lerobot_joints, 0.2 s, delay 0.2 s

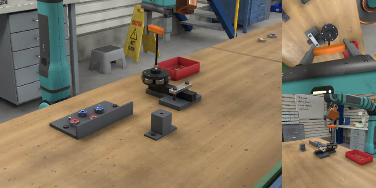R joints -1 -5 92 0 93 -77, 606 12 199, -1 0 -100, -98 21 1, 83. Camera 1378 -882 483, -63 68 -38, 73 69 1
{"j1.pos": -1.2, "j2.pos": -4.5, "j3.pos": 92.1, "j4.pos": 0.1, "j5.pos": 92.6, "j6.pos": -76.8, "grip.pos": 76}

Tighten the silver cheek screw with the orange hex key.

{"j1.pos": -1.1, "j2.pos": -4.9, "j3.pos": 92.4, "j4.pos": 0.3, "j5.pos": 92.0, "j6.pos": -21.4, "grip.pos": 67}
